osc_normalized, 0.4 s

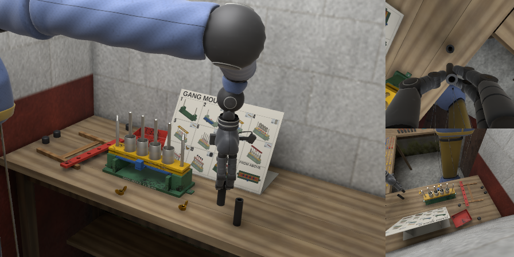R 556 -598 155, 1 0 -100, -78 -63 -1, 11, tips 0 -17 175, 15 16 177, -15 17 177. Base. Camera -565 -1237 860, 76 52 -39, 58 -81 6

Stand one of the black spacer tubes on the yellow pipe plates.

[0.200, 0.442, 0.413, -0.010, 0.021, -0.291, 1.00, 0.000, 0.013, -0.006, 0.000, -0.006, -0.003, 0.000, -0.007, -0.004, 0.000, 0.000, 0.000]
